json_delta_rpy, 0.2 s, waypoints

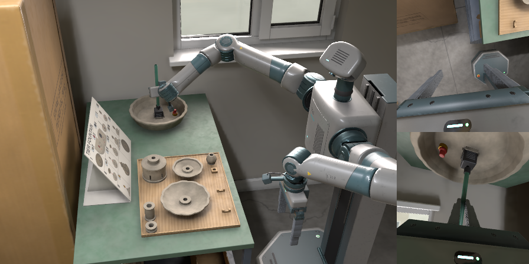R 715 -618 181, 17 -89 -43, 98 19 0, 13. L 346 391 233, 0 0 -100, 0 -100 0, 128. Base. Camera 757 1366 1321, -10 -81 -58, -99 12 0

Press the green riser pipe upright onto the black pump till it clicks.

{"right": {"position": {"x": -0.2, "y": 0.0, "z": -2.5}, "grip": 0.00}, "left": {"position": {"x": -0.1, "y": 0.0, "z": 0.0}, "rotation": {"roll": 0.0, "pitch": -0.1, "yaw": 0.0}}, "base": {"forward": 0.0, "left": -0.2, "turn_left": 0.0}}
